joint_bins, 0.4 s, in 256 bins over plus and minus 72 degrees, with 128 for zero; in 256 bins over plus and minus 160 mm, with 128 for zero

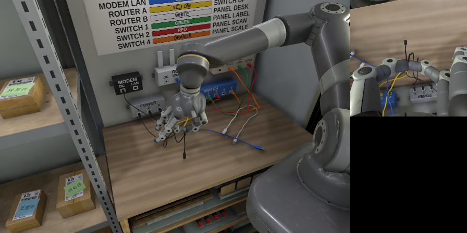R joints 55 72 92 130 -111 92 -17, 489 85 207, 15 0 -99, 42 90 7, 0, tips 0 -11 158, 30 103 173, 0 7 159, -30 94 176. Torso joints 883. Base. Camera 2 438 711, 68 -44 -59, -56 -82 -4

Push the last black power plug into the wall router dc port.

129 130 128 128 127 129 130 0 128 128 128 128 128 128 128 128 128 128 128 128 128 128 128 128
